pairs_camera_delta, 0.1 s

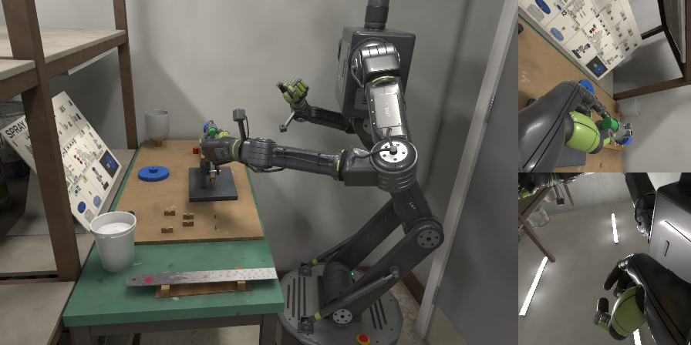R 73 -304 1278, -64 -58 -51, 43 29 -86, 5, tips 18 33 106, 18 62 108, 7 44 74, -10 40 66, -21 39 59. L -128 -108 1060, -17 -45 87, 93 -36 0, 5, tips 16 -33 124, 17 -61 125, 7 -45 62, -10 -43 56, -22 -42 51. Base. Camera 534, 4 -92 -40

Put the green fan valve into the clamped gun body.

R: position x=-1 y=+0 z=+1 thumb thumb_x=+1 thumb_y=+0 thumb_z=+0 index index_x=+0 index_y=+0 index_z=+0 middle middle_x=+0 middle_y=+0 middle_z=+0 little little_x=+0 little_y=+0 little_z=+0 | L: position x=+2 y=+5 z=-16 rotation rx=-0.1 ry=+0.0 rz=+0.2 grip=+2 thumb thumb_x=-1 thumb_y=+3 thumb_z=+0 index index_x=-2 index_y=-2 index_z=+0 middle middle_x=+0 middle_y=+0 middle_z=+0 ring ring_x=+0 ring_y=+0 ring_z=+0 little little_x=+0 little_y=+0 little_z=+0 | base forward=+0 left=+0 turn_left=+0.0
